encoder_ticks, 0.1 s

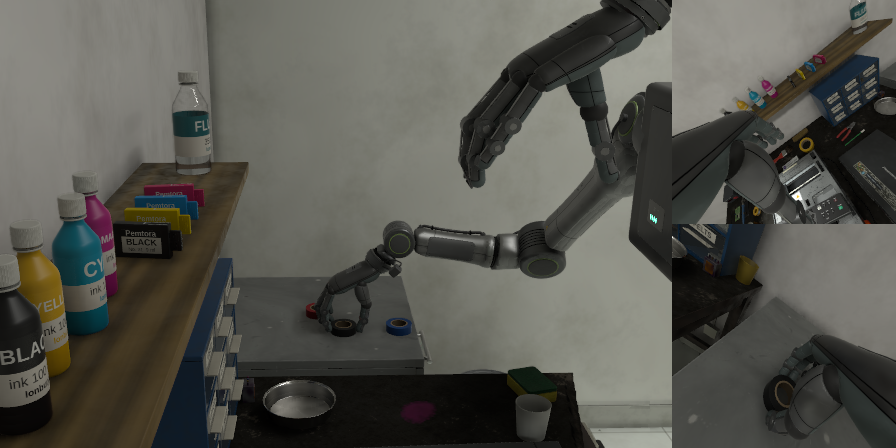R joints 14 34 83 36 -57 -2, 664 -493 20, 7 0 -100, 100 4 7, 55, tips 18 18 148, 25 91 149, 5 92 149, -15 86 145, -33 88 130. L joints 21 136 124 119 -53 37, 448 408 624, 0 0 -100, -100 0 0, 114, tips 18 13 147, 25 -124 148, 5 -124 149, -15 -125 145, -33 -123 122. Torso joints 745. Camera 635 1172 811, 3 -95 -31, -100 -3 0
2212,2438,2994,2454,1399,2022,55,18,18,148,25,91,149,5,92,149,-15,86,145,-33,88,130,2286,3594,3455,3398,1446,2467,114,18,13,147,25,-124,148,5,-124,149,-15,-125,145,-33,-123,122,745

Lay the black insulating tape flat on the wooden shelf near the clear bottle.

2211,2445,3011,2455,1387,2033,40,18,23,148,25,89,149,5,89,149,-15,86,145,-33,88,130,2287,3594,3455,3398,1445,2467,114,18,13,147,25,-124,148,5,-124,149,-15,-125,145,-33,-123,122,745
